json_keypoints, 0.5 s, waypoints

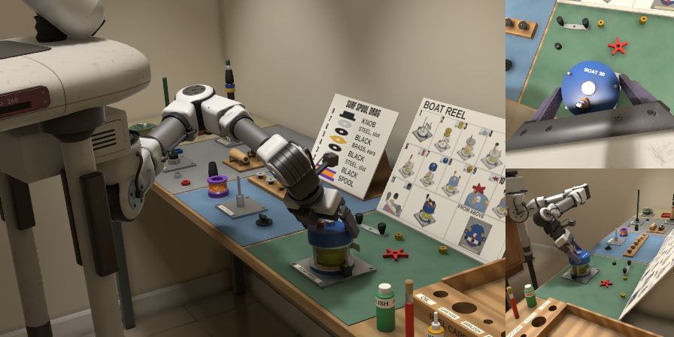R 639 -175 98, 58 14 -80, 24 -97 0, 104. Camera -443 -1269 744, 60 74 -31, 76 -65 -8
{"arm": {"points": [569.3, -192.5, 194.0, 624.4, -115.3, 98.0, 654.5, -235.2, 98.4]}}

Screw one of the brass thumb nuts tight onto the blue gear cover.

{"arm": {"points": [569.9, -193.8, 219.7, 630.1, -133.6, 124.5, 652.0, -218.1, 124.9]}}
